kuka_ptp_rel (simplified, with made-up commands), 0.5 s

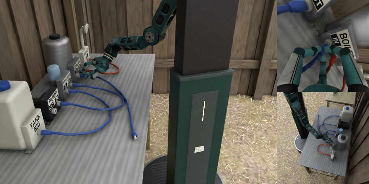R joints -42 21 57 48 -73 1, 377 451 48, 27 79 -55, 91 -2 42, 14, tips 0 -14 150, 12 7 150, -16 9 151. Torso joints 789. Base. Camera -1008 478 686, 85 -20 -49, -25 -97 -3

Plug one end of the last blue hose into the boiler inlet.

PTP_REL {A1 -1.26, A2 3.94, A3 -6.82, A4 0.63, A5 2.76, A6 -1.26}
GRIP(0.0)
SET_thumb({thumb_x 0.0, thumb_y 0.8, thumb_z -1.5})
SET_index({index_x 1.8, index_y 0.7, index_z 2.0})
SET_middle({middle_x 1.3, middle_y -1.2, middle_z -1.2})
